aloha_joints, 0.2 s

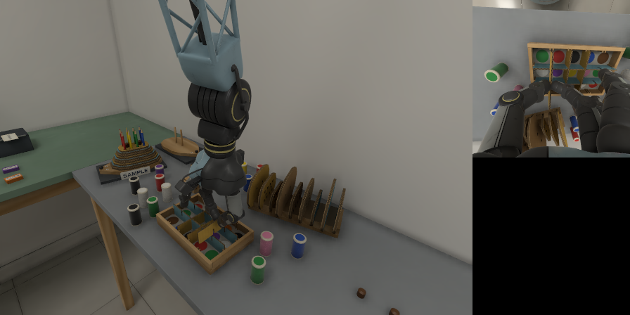R joints 23 40 16 119 -16 19 -77, 630 -64 97, 7 8 -99, 14 99 9, 0, tips 0 -12 175, 30 95 176, 0 9 177, -30 96 176. Torso joints 583. Base. Camera 291 -358 477, 72 53 -45, 60 -80 2
[0.394, 0.702, 0.288, 2.082, -0.282, 0.338, -1.341, 0.00, 0.000, -0.012, 0.175, 0.030, 0.095, 0.176, 0.000, 0.009, 0.177, -0.030, 0.096, 0.176, 0.583, 0.000, 0.000, 0.000]

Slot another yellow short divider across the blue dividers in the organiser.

[0.371, 0.719, 0.267, 2.076, -0.290, 0.327, -1.328, 0.00, 0.000, -0.004, 0.172, 0.030, 0.095, 0.176, 0.000, -0.003, 0.171, -0.030, 0.096, 0.175, 0.583, 0.000, 0.000, 0.000]
